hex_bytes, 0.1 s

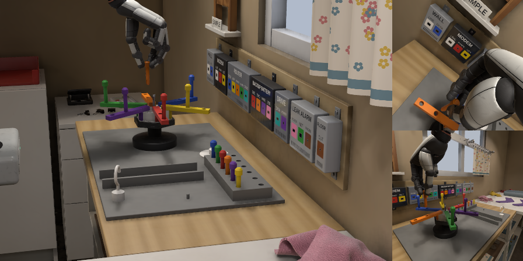R -148 345 1920, 0 100 0, 95 0 32, 7, tips 21 51 177, 34 77 178, 9 81 178, -15 61 80, -31 59 72. Base. Camera 583, 0 28 96, 100 0 0

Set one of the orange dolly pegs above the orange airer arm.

80380383E8027F1801FFF800800800800800800800800800800800800800800800800800800
